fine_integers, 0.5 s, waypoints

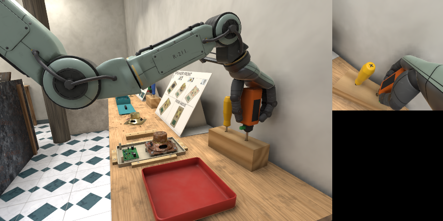R 767 195 150, 0 0 -100, 94 33 0, 36, tips 20 27 148, 27 81 150, 5 83 150, -16 75 146. Base. Camera 514 -307 310, 1 97 -26, 100 -2 -4
76713,19526,15018,18180,25575,21,3598,1974,2676,14808,2749,8069,15018,515,8299,15009,-1599,7543,14553,0,0,0

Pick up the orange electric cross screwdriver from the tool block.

75733,19655,21642,18043,25768,-11,2149,2219,6388,13597,2662,5523,14107,558,6812,14507,-1597,7511,14548,9,0,1
